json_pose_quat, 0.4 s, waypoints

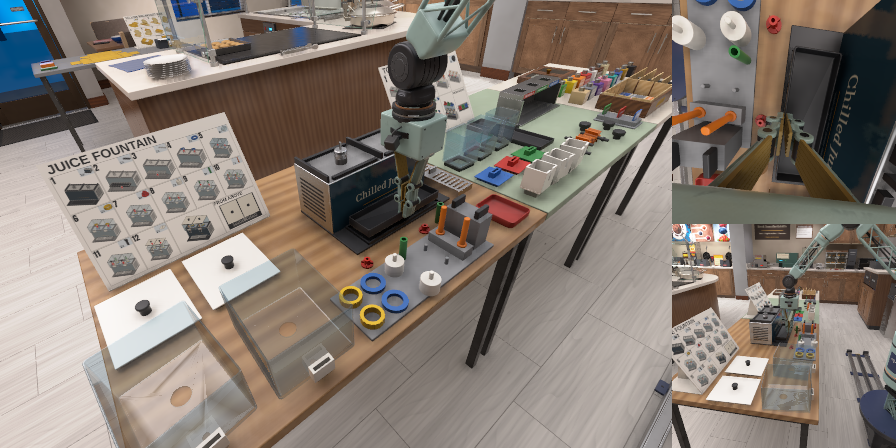R 704 -430 58, 0 0 -100, 90 -43 0, 2. Base. Camera 518 269 558, 39 -69 -61, -89 -45 -6
{"arm": {"position": [0.704, -0.430, 0.058], "rotation": [0.000, -0.845, -0.535, 0.002], "gripper": 0.002}, "base": [0.000, 0.000, 0.000]}

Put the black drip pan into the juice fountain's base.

{"arm": {"position": [0.705, -0.431, 0.049], "rotation": [0.000, -0.843, -0.538, 0.002], "gripper": 0.000}}
